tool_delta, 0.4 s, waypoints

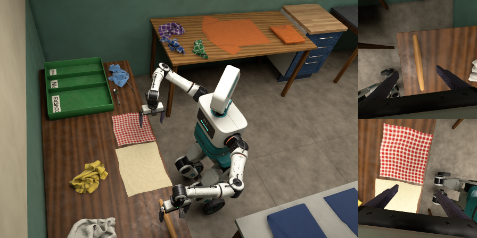R -4 1430 1213, 0 100 0, 94 0 35, 128. L 153 1463 611, 0 100 0, -92 0 -39, 128. Base. Camera 1606, 9 74 66, 99 -12 0

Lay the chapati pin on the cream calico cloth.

R500500500500500500500 L494506572500500500464
